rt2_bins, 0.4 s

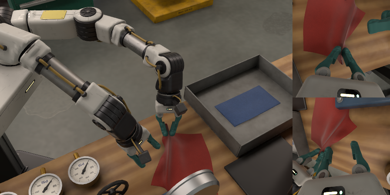R 600 -68 72, 43 14 -89, -43 -84 -34, 47. L 636 32 51, 15 -47 -87, -95 -30 0, 2. Camera 710 -485 757, -18 65 -73, 96 26 0

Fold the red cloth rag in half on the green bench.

0 142 130 126 151 153 84 101 128 129 128 128 128 128 255
